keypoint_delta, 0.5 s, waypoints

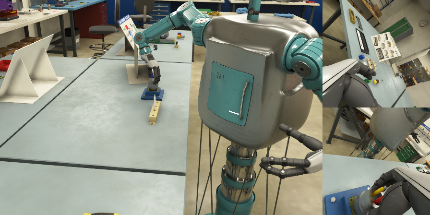R -31 531 1541, 1 100 0, 49 0 -87, 39, tips 15 20 124, 24 74 125, 7 74 125. L 279 370 625, -82 -5 57, 54 -38 75, 96, tips 15 12 123, 21 -106 124, 4 -106 125. Base. Camera 619, 1 41 91, 100 -2 0

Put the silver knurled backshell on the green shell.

R500503500511500489489500511t501519496i499490498m500490497 L500500500 B500500500
